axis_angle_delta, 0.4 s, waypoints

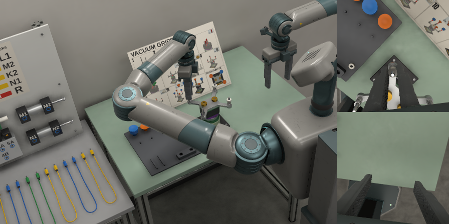R 445 -101 178, 0 0 -100, 9 -100 0, 84. L 566 236 154, 0 0 -100, 85 -53 0, 17. Base. Camera -773 725 1355, 71 -21 -67, -37 -92 -11

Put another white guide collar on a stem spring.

right position: 0.0 0.1 0.0; rotation: 0.25 -0.53 0.81 0.4
left position: 0.0 0.1 0.3; rotation: -0.49 -0.03 0.87 0.6; gripper: 2.7
base: 0.0 0.0 0.0
